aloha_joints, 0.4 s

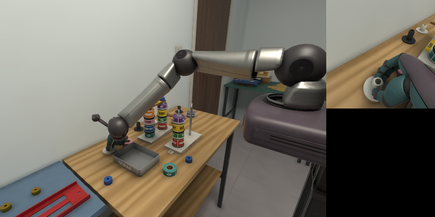R joints -5 91 47 65 58 -65 -16, 693 226 832, 44 23 -87, 47 -88 1, 18, tips 15 30 124, 24 64 125, 7 62 125, -10 40 64, -21 40 58. Torso joints 815. Base. Camera 61 599 1283, 59 -73 -35, -78 -63 0
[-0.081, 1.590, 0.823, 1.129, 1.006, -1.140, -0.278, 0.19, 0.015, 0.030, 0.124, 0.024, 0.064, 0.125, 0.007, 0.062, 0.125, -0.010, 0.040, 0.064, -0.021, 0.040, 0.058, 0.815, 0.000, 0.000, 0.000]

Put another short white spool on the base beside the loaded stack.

[0.042, 1.395, 0.879, 1.430, 1.065, -1.259, -0.225, 0.03, 0.016, 0.039, 0.122, 0.023, 0.060, 0.124, 0.006, 0.056, 0.123, -0.010, 0.040, 0.060, -0.020, 0.040, 0.054, 0.815, 0.000, 0.000, 0.000]
